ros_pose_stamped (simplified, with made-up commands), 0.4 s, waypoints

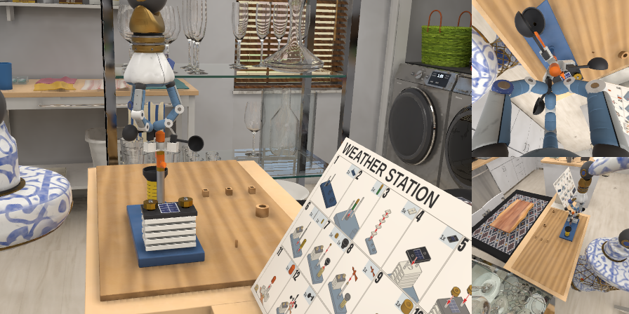R 389 -146 1112, 1 0 -100, 48 -88 1, 8, tips 0 -13 131, 10 5 131, -9 6 131. Base. Camera 281 -1132 1336, 26 93 -27, 96 -26 3
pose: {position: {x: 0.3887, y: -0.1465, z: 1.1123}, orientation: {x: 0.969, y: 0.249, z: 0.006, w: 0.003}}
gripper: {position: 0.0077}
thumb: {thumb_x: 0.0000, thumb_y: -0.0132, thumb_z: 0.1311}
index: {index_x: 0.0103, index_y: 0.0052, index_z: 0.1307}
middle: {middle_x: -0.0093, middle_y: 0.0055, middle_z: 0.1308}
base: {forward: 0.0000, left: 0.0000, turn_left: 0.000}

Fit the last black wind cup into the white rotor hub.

pose: {position: {x: 0.3886, y: -0.1463, z: 1.1045}, orientation: {x: 0.969, y: 0.249, z: 0.002, w: 0.005}}
gripper: {position: 0.0000}
thumb: {thumb_x: 0.0000, thumb_y: -0.0088, thumb_z: 0.1291}
index: {index_x: 0.0068, index_y: 0.0009, index_z: 0.1279}
middle: {middle_x: -0.0079, middle_y: 0.0029, middle_z: 0.1296}
base: {forward: 0.0000, left: 0.0001, turn_left: 0.000}
